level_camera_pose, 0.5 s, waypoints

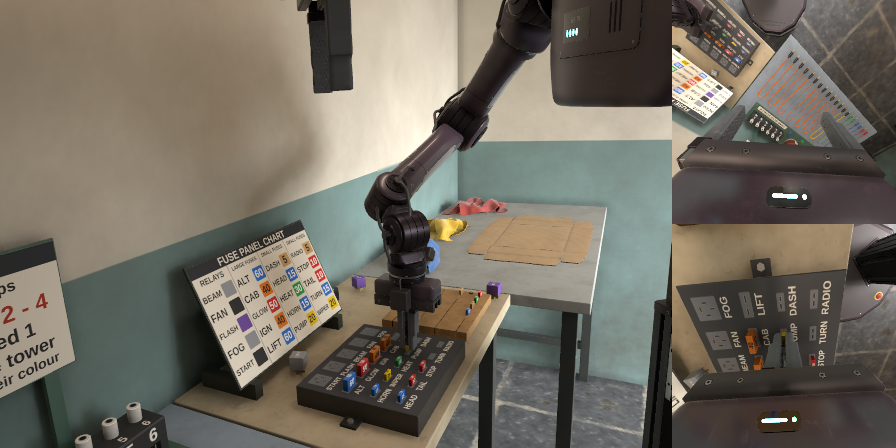R 109 441 877, 0 100 0, 88 0 -47, 4. L -4 -18 536, 0 100 0, 16 0 -99, 110. Base. Camera 498, -1 24 97, 100 5 0
R527610469500600500588500453004 L499496384500600500516500401110 B500500500

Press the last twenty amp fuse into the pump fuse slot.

R528614469500600500588500453000
